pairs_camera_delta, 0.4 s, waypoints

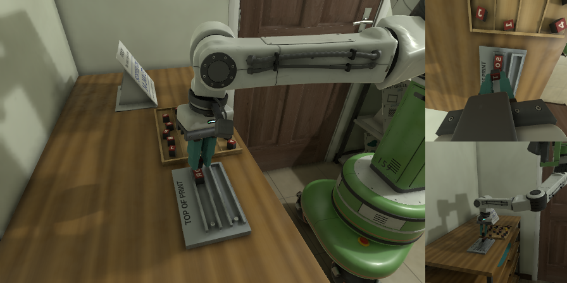R -27 39 513, -13 82 56, 87 -18 47, 19. Base. Camera 412, 0 -81 -59

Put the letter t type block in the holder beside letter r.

position x=+7 y=+22 z=-16 rotation rx=-2.5 ry=+10.7 rz=+9.1 grip=-19 | base forward=+0 left=+0 turn_left=+0.0
